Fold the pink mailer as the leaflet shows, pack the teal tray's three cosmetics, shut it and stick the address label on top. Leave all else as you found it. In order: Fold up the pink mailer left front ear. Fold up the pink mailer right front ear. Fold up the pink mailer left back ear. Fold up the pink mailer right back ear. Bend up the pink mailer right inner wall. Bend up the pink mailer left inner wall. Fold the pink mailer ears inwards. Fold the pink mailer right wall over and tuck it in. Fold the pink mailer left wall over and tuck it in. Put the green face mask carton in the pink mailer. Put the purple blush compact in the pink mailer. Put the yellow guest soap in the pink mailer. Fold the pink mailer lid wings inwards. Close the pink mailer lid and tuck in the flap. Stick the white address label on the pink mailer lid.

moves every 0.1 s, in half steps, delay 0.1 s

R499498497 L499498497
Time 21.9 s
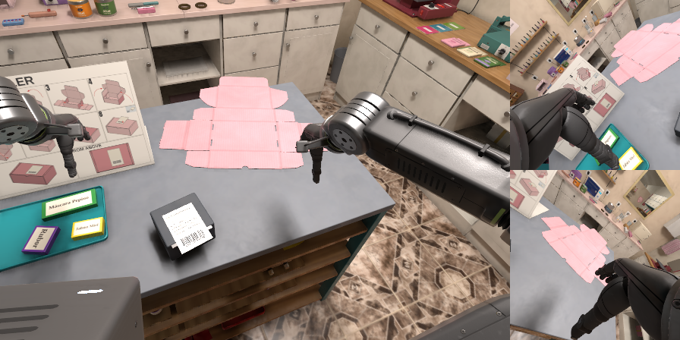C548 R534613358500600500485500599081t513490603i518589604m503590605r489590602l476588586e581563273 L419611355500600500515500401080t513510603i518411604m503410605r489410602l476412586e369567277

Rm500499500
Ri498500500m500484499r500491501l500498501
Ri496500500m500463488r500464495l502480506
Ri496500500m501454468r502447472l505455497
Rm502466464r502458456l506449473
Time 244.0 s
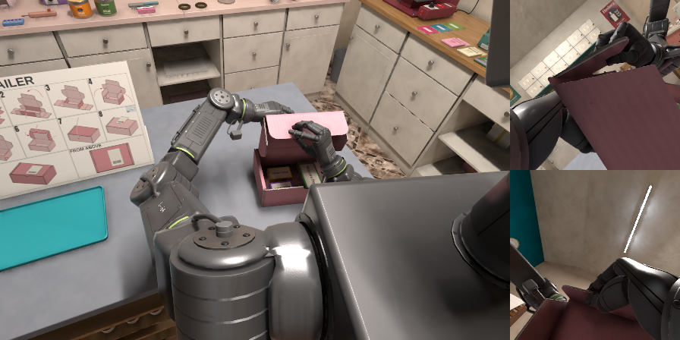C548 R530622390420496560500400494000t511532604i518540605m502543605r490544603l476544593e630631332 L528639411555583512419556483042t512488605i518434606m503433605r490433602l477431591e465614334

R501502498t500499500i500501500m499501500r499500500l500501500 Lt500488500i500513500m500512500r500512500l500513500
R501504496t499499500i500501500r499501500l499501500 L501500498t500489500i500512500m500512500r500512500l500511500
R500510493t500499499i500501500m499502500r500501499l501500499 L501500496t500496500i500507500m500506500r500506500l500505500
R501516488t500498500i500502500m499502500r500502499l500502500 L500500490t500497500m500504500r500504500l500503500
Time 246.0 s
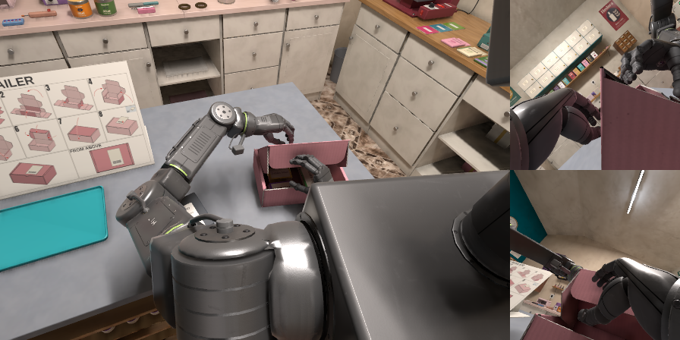C548 R532644374421527554494408538050t512508604i518571605m503570605r490567602l479574591e635638315 L529643402555583513419556482007t509469603i518448606m503449605r490449603l477447591e460619327

R502536480476500496500r500503500l497497501 L503518485t508509503
R503534482480500498500r500505500l496498501 L502518487
R502530487484498499500l496499500 L501518488t508509502
R501530488488498499500l495501500 L501518488t509510502
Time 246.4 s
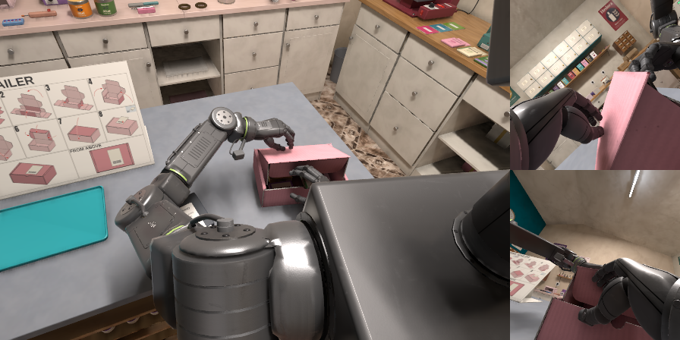C548 R533650370421536551493413550050t512508605i518571605m503570605r489569602l479570592e636639310 L529645400555583512419556482008t510470604i518449606m503449605r490449603l477447591e459620325

R501528491491500499500r500502500 L502516490
Rl496503499 Lt509511502
R501510498r500503500l496503499 Lt510511502
Rl497504499 Lt510512502
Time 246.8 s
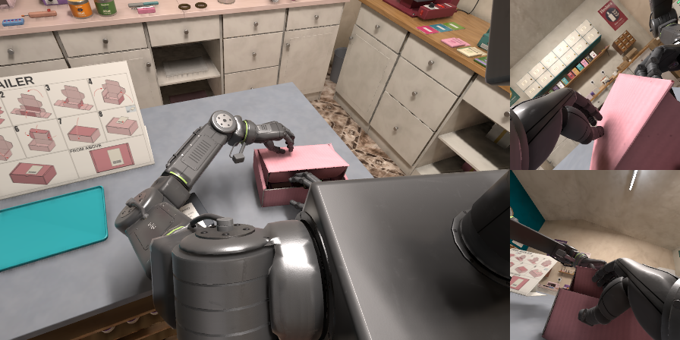C548 R533655369421538549493416554050t512508605i518571605m503570605r490569602l476570592e636639308 L529647400555583513419556482008t511470604i518449606m503449605r490449603l477447591e459621324

Rl497502500 Lt510512502
Rr500503499 Lt510512502
Ri500499500r499502500l498502500
R501496496t500506500i500493500m500494500r500495500l500494500 Lt510513503
R502492487t500512500i500488500m500488500r500489500l501489500 L503506495500498500500
